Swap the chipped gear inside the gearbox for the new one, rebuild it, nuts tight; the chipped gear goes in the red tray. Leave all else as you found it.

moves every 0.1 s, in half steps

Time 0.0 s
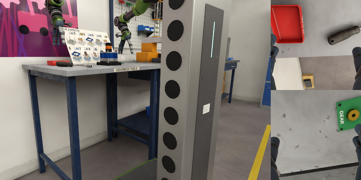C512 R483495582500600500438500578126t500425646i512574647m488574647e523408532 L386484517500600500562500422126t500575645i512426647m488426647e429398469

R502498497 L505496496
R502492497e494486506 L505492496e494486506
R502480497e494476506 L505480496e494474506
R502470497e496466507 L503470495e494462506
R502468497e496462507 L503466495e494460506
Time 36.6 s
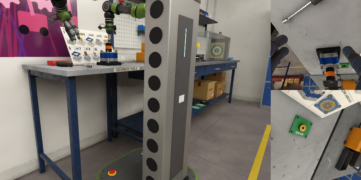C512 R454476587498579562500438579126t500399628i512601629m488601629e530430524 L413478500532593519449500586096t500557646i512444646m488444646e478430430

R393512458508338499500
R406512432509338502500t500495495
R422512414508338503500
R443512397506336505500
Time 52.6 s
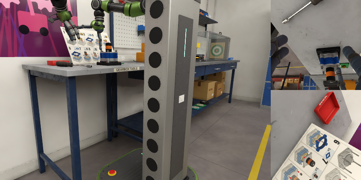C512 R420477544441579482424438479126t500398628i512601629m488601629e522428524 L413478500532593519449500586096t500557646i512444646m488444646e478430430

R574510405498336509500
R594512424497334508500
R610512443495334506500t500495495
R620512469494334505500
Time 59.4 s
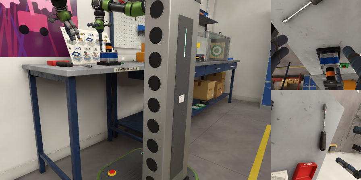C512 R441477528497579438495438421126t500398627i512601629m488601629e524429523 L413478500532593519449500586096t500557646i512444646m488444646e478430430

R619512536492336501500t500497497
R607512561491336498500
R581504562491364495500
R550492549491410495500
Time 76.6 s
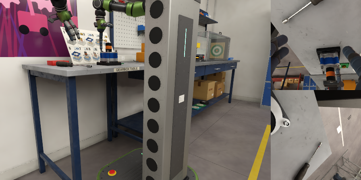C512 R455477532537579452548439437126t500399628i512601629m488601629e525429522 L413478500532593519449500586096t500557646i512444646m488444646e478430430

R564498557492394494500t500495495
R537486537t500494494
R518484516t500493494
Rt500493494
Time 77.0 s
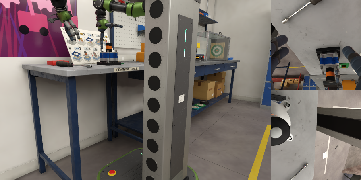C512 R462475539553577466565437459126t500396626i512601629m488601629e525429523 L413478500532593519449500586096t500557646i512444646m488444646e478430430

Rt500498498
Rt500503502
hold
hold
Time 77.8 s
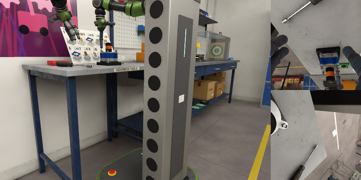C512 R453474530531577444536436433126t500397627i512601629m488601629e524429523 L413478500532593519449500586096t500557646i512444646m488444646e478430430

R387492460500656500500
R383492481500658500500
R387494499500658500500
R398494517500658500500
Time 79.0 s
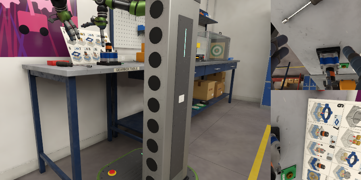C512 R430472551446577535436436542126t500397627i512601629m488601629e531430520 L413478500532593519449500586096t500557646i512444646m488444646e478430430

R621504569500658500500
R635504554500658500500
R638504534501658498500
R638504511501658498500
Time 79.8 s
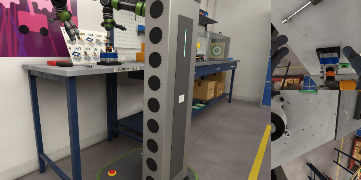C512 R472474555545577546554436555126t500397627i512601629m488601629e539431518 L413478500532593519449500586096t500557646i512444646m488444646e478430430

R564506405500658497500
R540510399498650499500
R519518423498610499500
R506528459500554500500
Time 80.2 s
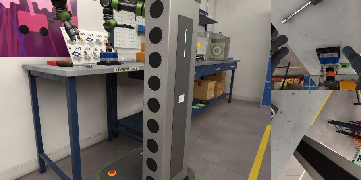C512 R479476539564577502577436503126t500397627i512601629m488601629e540431518 L413478500532593519449500586096t500557646i512444646m488444646e478430430

R498524519500474500500
R490518565500408500500
R472516595501364496500t500498498
R448512599503346492500
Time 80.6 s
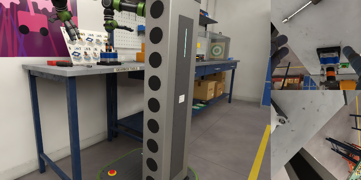C512 R476478549553579529571439536126t500399628i512601629m488601629e541431517 L414478500532593519449500586096t500557646i512444646m488444646e478429430

R423512590505338491500t500497497
R405512571505338491500
R392512545506336492500t500497497
R386512520508338493500
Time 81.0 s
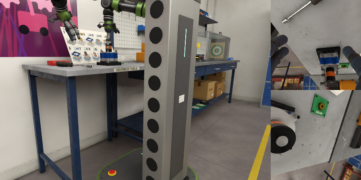C512 R459478561510579560516439578126t500398627i512601629m488601629e539431518 L413478500532593519449500586096t500557646i512444646m488444646e478430430

R385510492511338496500t500497497
R390510465511338499500
R400512440510336500500t500497497
R416512419509336502500
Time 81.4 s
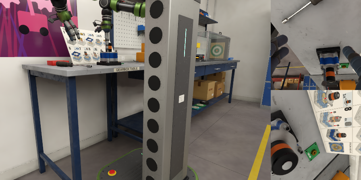C512 R440477556459579546450438561126t500398627i512601629m488601629e537431518 L413478500532593519449500586096t500557646i512444646m488444646e478430430

R436514403508336503500
R462512389508336506500
R488512382507336508500t500496496
R514514381505336506500
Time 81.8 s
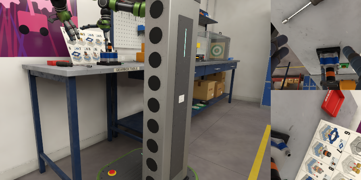C512 R432477537438578497422438499126t500398628i512601629m488601629e536431518 L413478500532593519449500586096t500557646i512444646m488444646e478430430

R540514387504336508500
R564514398501336508500t500495495
R585514414498336509500
R604514434497334508500t500494494
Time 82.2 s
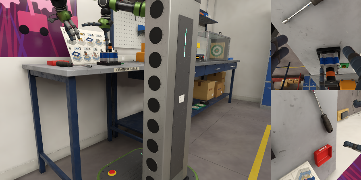C512 R441477520463579450451438438126t500400629i512601629m488601629e537431518 L413478500532593519449500586096t500557646i512444646m488444646e478430430

R616514455495334506500t500493493
R622514483492334504500t500492493
R622514509490336503500t500491492
R618512533490336500500t500491492
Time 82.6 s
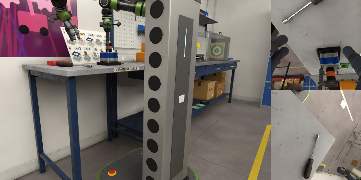C512 R461477516516579441519439423126t500398628i512601629m488601629e539431518 L413478500532593519449500586096t500557646i512444646m488444646e478430430

R610514560490336500500
R591510578490344497500t500492492
R559500568491386495500
R527488544
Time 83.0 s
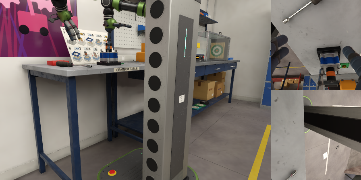C512 R476477526553578468567438459126t500395626i512601629m488601629e541431517 L414478500532593519449500586096t500557646i512444646m488444646e478430430

R510486520494474495500
Rt500497496
Rt500504503
Rt500505505
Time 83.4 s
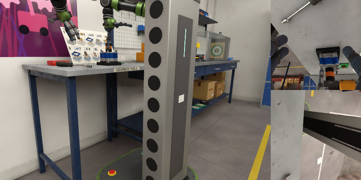C512 R476476528557577470568436465126t500397627i512601629m488601629e540431518 L413478500532593519449500586096t500557646i512444646m488444646e478430430

hold
hold
hold
R488500486500524500500t500501500
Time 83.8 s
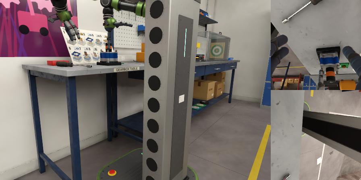C512 R476475528557577470568436465126t500396626i512601629m488601629e540431517 L413478500532593519449500586096t500557646i512444646m488444646e478430430

R475500473500550500500
R465500460500570500500
R460498454500582500500
R444498449500604500500
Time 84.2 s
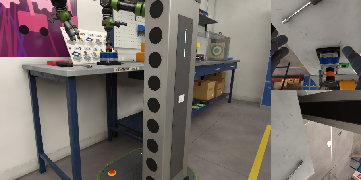C512 R470475521542577451550436442126t500400629i512601629m488601629e539431518 L413478500532593519449500586096t500557646i512444646m488444646e478430430

R420498453500628500500
R397500466500648500500
R385500489500658500500
R385500512500660500500
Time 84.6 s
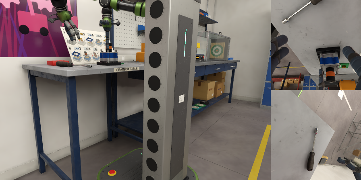C512 R453475516494577436492436424126t500401629i512601629m488601629e538431518 L413478500532593519449500586096t500557646i512444646m488444646e478430430

R392500538500660500500
R404500562500660500500
R419498582502660501500
R440498600502662501500
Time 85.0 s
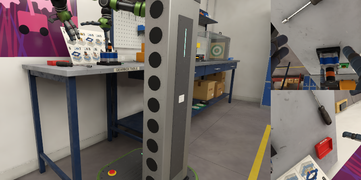C512 R436476526447577465435436458126t500401629i512601629m488601629e537431518 L413478500532593519449500586096t500557646i512444646m488444646e478430430

R464498611502662501500
R489498618502662501500
R515498615502660501500
R541498610502660501500
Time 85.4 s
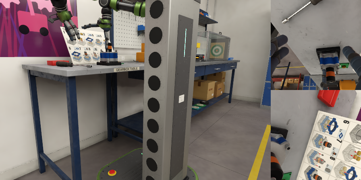C512 R433475546439577520427436525126t500401629i512601629m488601629e537431518 L413478500532593519449500586096t500557646i512444646m488444646e478430430

R565500599500660500500
R586500582500660500500
R602500561501660498500
R612500539501660498500
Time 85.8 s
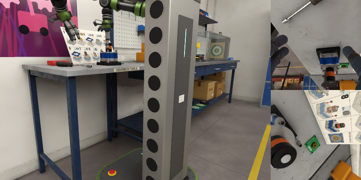C512 R447475561478577560473436572126t500401629i512601629m488601629e538431518 L413478500532593519449500586096t500557646i512444646m488444646e478430430

R619500514501660498500
R619498486501662498500
R615498460501662498500
R601498434501662498500
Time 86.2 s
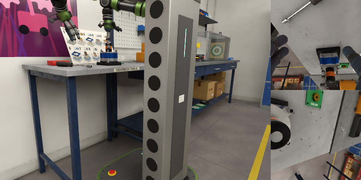C512 R467475559534577555540436566126t500401629i512601629m488601629e538431518 L413478500532593519449500586096t500557646i512444646m488444646e478430430

R586500415500660500500
R566500399500660500500
R542502393500652500500
R520510419501610498500
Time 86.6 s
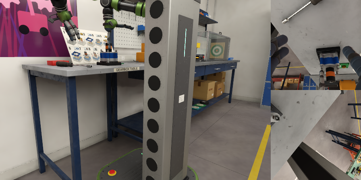C512 R478476542563577510576436511126t500401629i512601629m488601629e539431518 L413478500532593519449500586096t500557646i512444646m488444646e478430430

R506522459500554500500
R498522519498474499500
R486514567498408499500t500496497
R466506593500364500500t500494495
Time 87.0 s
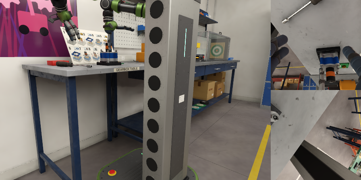C512 R478479545563576517573435521126t500401630i512601629m488601629e539431518 L413478500532593519449500586096t500557646i512444646m488444646e478430430

R441502599499346502500t500494495
R418500586499340502500t500493494
R402500568499338502500t500493494
R389498543500336503500t500493494
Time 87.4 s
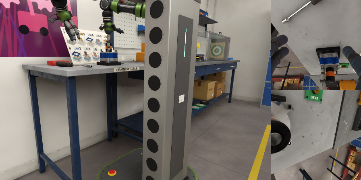C512 R465479560527576559530435570126t500399628i512601629m488601629e538431518 L413478500532593519449500586096t500557646i512444646m488444646e478430430

R381496517500336503500t500494494
R380498488499338502500t500494494
R385498462499338502500
R397498438497338500500t500493493
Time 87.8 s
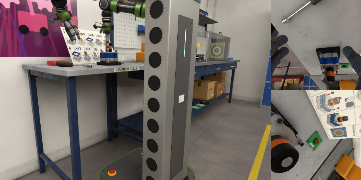C512 R444479560471576558464435567126t500399628i512601629m488601629e538431518 L413478500532593519449500586096t500557646i512444646m488444646e478430430

R414498415496338502500
R434498396497338500500
R457498383496338499500t500492492
R483500375497338498500
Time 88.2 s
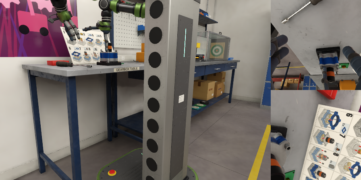C512 R431479544436576513425435513126t500398628i512601629m488601629e538431518 L413478500532593519449500586096t500557646i512444646m488444646e478430430

R514500374497338498500
R543498379497338498500t500492492
R570500390498338496500
R592500407499340494500
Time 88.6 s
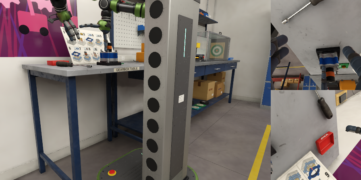C512 R436479524450576458444435449126t500398628i512601629m488601629e538431518 L413478500532593519449500586096t500557646i512444646m488444646e478430430

R611500429499340494500t500491491
R622500453499342492500
R633500482501342493500
R632498509502344491500
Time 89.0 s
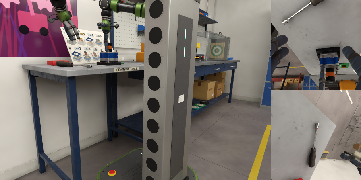C512 R454479515502576435507435424126t500396626i512601629m488601629e539431518 L413478500532593519449500586096t500557646i512444646m488444646e478430430

R627498538503344492500
R618500564505344494500t500494493
R597498580504352495500t500496494
R566486569504394495500t500499497
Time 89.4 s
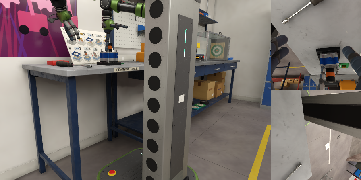C512 R472479524550577461563436455126t500390619i512601629m488601629e539431518 L413478500532593519449500586096t500557646i512444646m488444646e478430430

R538476542t500502501
R519476518t500504502
R513488503501496496500t500499497
Rt500496496
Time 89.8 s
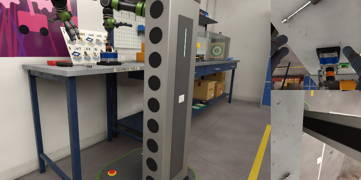C512 R476475528557577470568436465126t500403631i512601629m488601629e540431518 L413478500532593519449500586096t500557646i512444646m488444646e478430430

Rt500494495
Rt500494495
hold
Rt500496497
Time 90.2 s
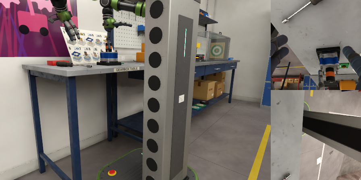C512 R476475528557576470568435465126t500401630i512601629m488601629e539431518 L413478500532593519449500586096t500557646i512444646m488444646e478430430

R501498496500508500500
R483498469502550501500
R457498444502598501500
R427496431500636500500
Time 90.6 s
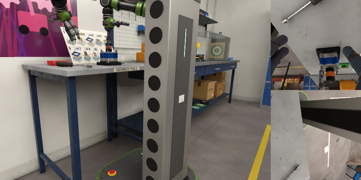C512 R472475522545577454554436445126t500398627i512601629m488601629e539431518 L413478500532593519449500586096t500557646i512444646m488444646e478430430

R405498439500652500500
R391498461500658500500
R384500486500660500500
R383500513500662500500
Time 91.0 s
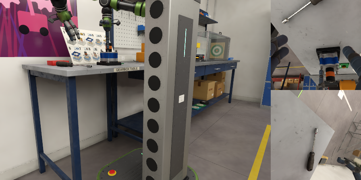C512 R453475516494577436492436424126t500398627i512601629m488601629e538431518 L413478500532593519449500586096t500557646i512444646m488444646e478430430

R391498539499662502500
R404500562502662501500
R421500583502660501500
R441500599502660501500
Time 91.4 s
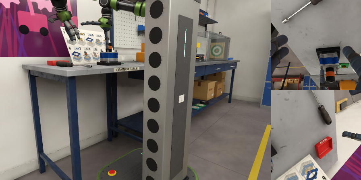C512 R436475526447577465435436458126t500398627i512601629m488601629e538431518 L413478500532593519449500586096t500557646i512444646m488444646e478430430

R463498610502660501500
R489498615502660501500
R515498615502660501500
R541498610502660501500
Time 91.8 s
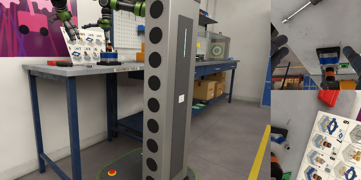C512 R433475546439577520427436524126t500398627i512601629m488601629e537431518 L413478500532593519449500586096t500557646i512444646m488444646e478430430

R565498599502660501500
R585500583500660500500
R601500563500660500500
R615500538500662500500
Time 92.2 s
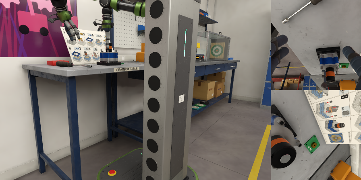C512 R447475561478577560473436572126t500398627i512601629m488601629e538431518 L413478500532593519449500586096t500557646i512444646m488444646e478430430

R620498512501662498500
R621498485501662498500
R612498460501660498500
R602500437500660500500
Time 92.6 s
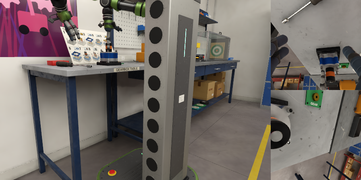C512 R467475559534577555540436566126t500398627i512601629m488601629e539431518 L413478500532593519449500586096t500557646i512444646m488444646e478430430

R585500417500660500500
R566500399500660500500
R542502393500652500500
R520512419500610500500
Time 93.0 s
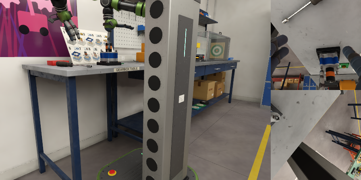C512 R478475542563577510576436511126t500398627i512601629m488601629e540431518 L413478500532593519449500586096t500557646i512444646m488444646e478430430

R506524459500554500500
R498522519498474499500
R488516564500410497500
R472514595501364496500
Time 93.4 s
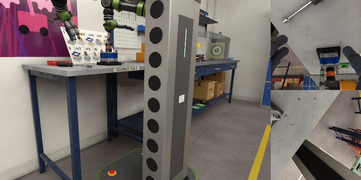C512 R477477545559579517576438521126t500399629i512601629m488601629e540431517 L414478500532593519449500586096t500557646i512444646m488444646e478429430

R448512599503346492500t500497497
R425512591503338492500t500496497
R406510572506338492500t500496497
R392512548506338492500
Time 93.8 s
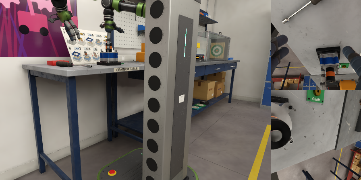C512 R465477560523579557533439572126t500397627i512601629m488601629e540431518 L413478500532593519449500586096t500557646i512444646m488444646e478430430

R386510520509338495500t500497497
R382512492509338495500
R389512464510336497500
R400512440508336499500
